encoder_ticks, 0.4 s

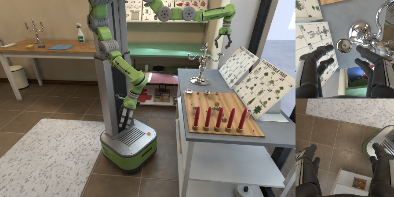R joints 8 -25 48 52 127 102 6, 341 -328 772, -20 -34 -92, -75 66 -8, 126, tips 18 -74 147, 18 74 147, -18 74 147, -18 -74 147. L joints 44 41 37 21 42 -124 23, 504 606 1041, -2 0 -100, -91 -41 2, 53, tips 18 34 147, 18 -35 147, -18 -35 147, -18 34 147. Torso joints 823. Base. Camera 993 -865 1379, -57 66 -49, 76 65 -1
2143,1764,2597,2638,3488,3211,2113,126,18,-74,147,18,74,147,-18,74,147,-18,-74,147,2545,2519,2464,2283,2528,642,2313,53,18,34,147,18,-35,147,-18,-35,147,-18,34,147,823,0,0,2048

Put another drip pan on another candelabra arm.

2144,1760,2599,2641,3488,3211,2113,126,18,-74,147,18,74,147,-18,74,147,-18,-74,147,2565,2491,2512,2286,2548,609,2313,54,18,36,147,18,-36,147,-18,-35,147,-18,36,147,823,0,0,2048
